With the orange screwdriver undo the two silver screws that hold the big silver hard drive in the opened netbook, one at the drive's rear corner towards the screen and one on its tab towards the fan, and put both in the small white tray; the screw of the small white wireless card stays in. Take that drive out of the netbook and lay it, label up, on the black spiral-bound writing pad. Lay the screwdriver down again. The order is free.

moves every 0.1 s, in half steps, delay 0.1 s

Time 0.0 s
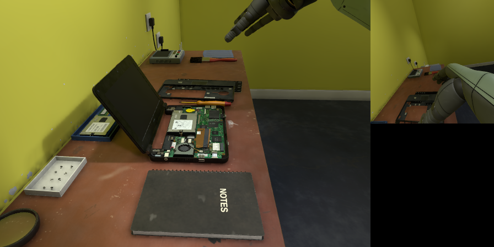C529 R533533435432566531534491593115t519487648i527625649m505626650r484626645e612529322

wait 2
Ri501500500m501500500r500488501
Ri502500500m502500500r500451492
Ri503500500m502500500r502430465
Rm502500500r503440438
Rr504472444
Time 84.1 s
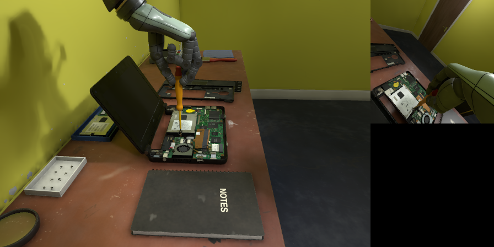C529 R493551391506600500599494514004t520545648i530566650m507569649r486552567e534462356

hold
Rm500490495
hold
R500504500500492500500
R500504500500484500500
R499504498500476500500
R499504498500470500500
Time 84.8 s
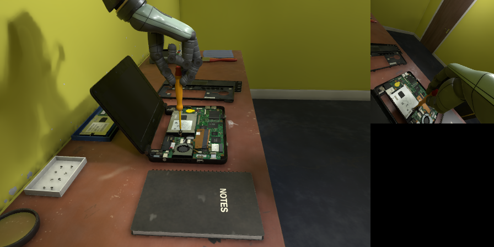C529 R493551392507600500598493520003t520545648i531566650m507569649r486552567e535464354

R501504498500466500500
R501504498500464500500
R501504498500464500500
R501504498502466501500
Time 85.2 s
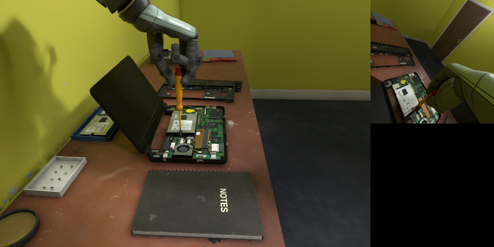C529 R493551391507600501590493543003t520545648i531566650m507569649r486552567e542472349

R501504498502466501500
R499504498500464500500
R499504498500464500500
R501504498500466500500
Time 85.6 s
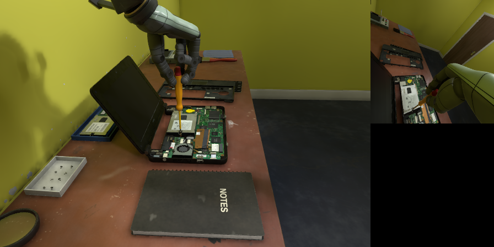C529 R493551391506600503576493565003t520545648i531566650m507569649r486552567e551479344

R501504498500472500500
R499504498500480500500
R500504500
hold
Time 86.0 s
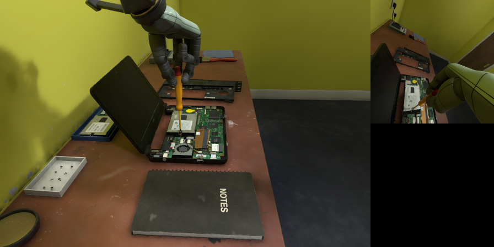C529 R493551391505600505561493579003t520545648i531566650m507569649r486552567e557484341

hold
R502504499500488500500
R502504499500476500500
R503504497501464502500
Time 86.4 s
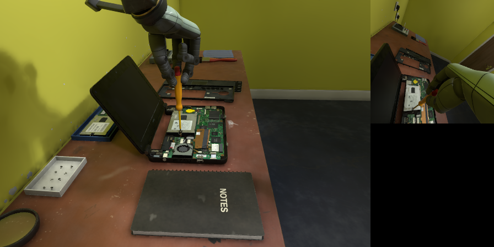C529 R493551391505600505557493582003t520545648i531566650m507569649r486552567e559485341

R501504498501454502500
R503504497500450500500
R502504499500448500500
R502504499500448500500
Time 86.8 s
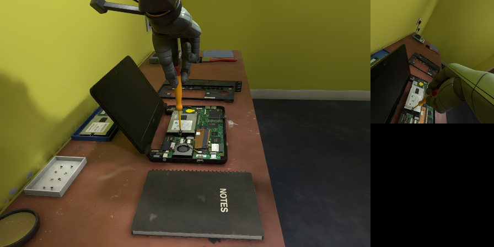C529 R493551390503600506529493595003t520545648i531566650m507569649r486552567e570490337

R503504497500448500500
R504504499501450502500
R504504499501450502500
R504504499500448500500
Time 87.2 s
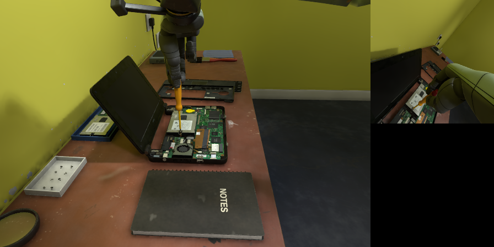C529 R493551390501600507491493599003t520545648i531566650m507569649r486552567e583494335

R504504499500448500500
R504504499499450502500
R504504501499450502500
R504504501500450500500
